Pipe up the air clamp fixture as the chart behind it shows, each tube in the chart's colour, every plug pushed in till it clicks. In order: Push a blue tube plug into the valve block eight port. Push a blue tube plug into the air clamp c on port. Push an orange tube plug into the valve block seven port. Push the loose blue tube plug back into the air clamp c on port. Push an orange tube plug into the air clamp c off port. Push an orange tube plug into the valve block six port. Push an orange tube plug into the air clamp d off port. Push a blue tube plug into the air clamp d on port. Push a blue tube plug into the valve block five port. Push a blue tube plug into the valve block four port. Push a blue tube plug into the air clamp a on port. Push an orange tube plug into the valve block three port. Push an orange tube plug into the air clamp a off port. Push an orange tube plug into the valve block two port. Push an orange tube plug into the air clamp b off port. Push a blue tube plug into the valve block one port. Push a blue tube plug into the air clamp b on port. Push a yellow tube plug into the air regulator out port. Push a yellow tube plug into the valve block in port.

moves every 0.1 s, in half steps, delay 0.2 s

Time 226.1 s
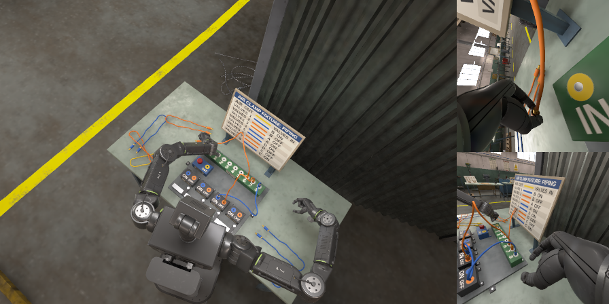C564 R615841344443582503505500600014t512521604i513558605m506536563r491534555l482533550e608794254 L496901456448585511478499403002t513471604i513452605m505462553r491465548l482466543e455826396

L497534499
L497520499
Lt502481492i503519491r500499499l500499500
Lt501493498i501507498r500499500
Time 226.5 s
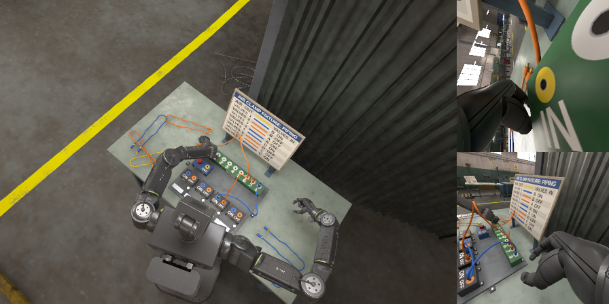C564 R615841344443582503505500600014t512521604i513558605m506536563r491534555l482533550e608794254 L496910456447584512478500402002t513471604i513452605m505462553r491465548l482466543e458832394

Lt500501500i499500500r500501500l500501500
Lt500501500i497499500r500501500l500501500
Lt500501500i499499500
Lt500502500i499498500
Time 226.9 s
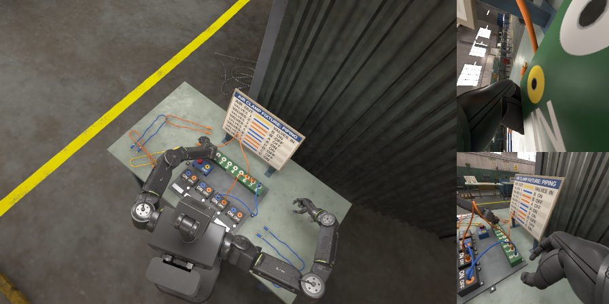C564 R615841344443582503505500600014t512521604i513558605m506536563r491534555l482533550e608794254 L496911456447584512478500403004t513473604i514450605m505462553r491465547l482466543e459833393

Lt501504499i500496499
hold
Lt500502500i500497500m500501502r500500501l501500501
Lm500501503r500501505l501500503
